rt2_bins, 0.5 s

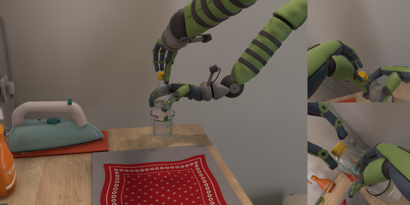R 744 136 133, 23 94 -26, 97 -24 0, 49, tips 15 8 148, 23 72 144, 6 71 145. L 750 108 229, 27 -20 -94, -77 54 -34, 51, tips 15 -8 146, 23 -74 144, 6 -73 144. Camera 187 957 543, 53 -76 -38, -81 -58 1

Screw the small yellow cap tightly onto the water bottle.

0 128 128 128 128 128 128 182 128 128 128 128 128 128 128 128 128 127 128 127 128 128 128 145 128 128 128 128 128 128 128 128 128
